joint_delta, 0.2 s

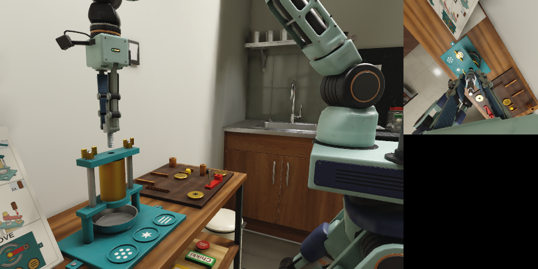R joints -32 37 2 70 0 72 -37, 523 325 272, 0 2 -100, 94 -34 -1, 28. Torso joints 343. Base. Camera 78 727 339, 45 -88 -17, -89 -46 1

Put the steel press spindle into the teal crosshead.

R500501500508501490500472 B500500500
